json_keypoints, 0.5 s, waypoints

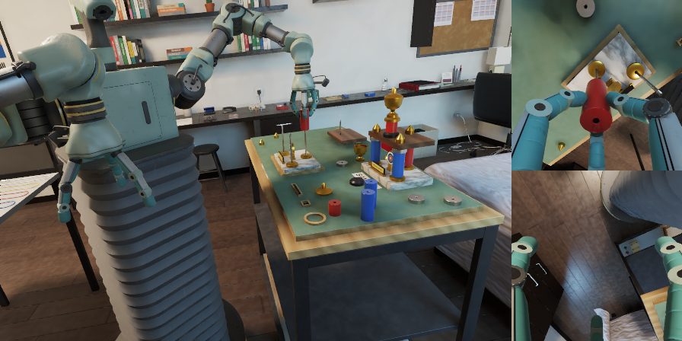R 354 -146 234, 0 0 -100, 0 100 0, 142, tips 0 -82 147, 71 41 147, -71 41 147. L 183 626 219, 0 0 -100, 66 -75 0, 28, tips 0 21 146, 19 -11 146, -20 -12 146. Base. Camera 929 -271 463, -71 60 -37, 67 74 -10
{"right": {"points": [354.2, -146.6, 353.5, 353.7, -227.5, 233.5, 354.0, -65.4, 233.6], "thumb": [0.0, -81.8, 146.7], "index": [70.7, 40.8, 146.7], "middle": [-70.7, 40.8, 146.7]}, "left": {"points": [182.7, 626.1, 338.7, 198.7, 608.4, 218.7, 167.4, 644.3, 218.7], "thumb": [0.0, 20.8, 146.1], "index": [18.6, -11.1, 146.2], "middle": [-20.0, -11.6, 146.2]}, "base": [0.0, 0.0, 0.000]}

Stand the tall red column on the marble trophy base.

{"right": {"points": [354.3, -146.3, 353.5, 353.8, -227.3, 233.4, 354.1, -65.2, 233.6]}, "left": {"points": [183.0, 626.2, 255.7, 194.0, 613.9, 135.8, 172.5, 638.7, 135.7], "thumb": [0.0, 6.3, 139.3], "index": [0.7, 0.0, 136.2], "middle": [-0.9, -1.1, 135.9]}, "base": [0.0, -0.1, 0.000]}
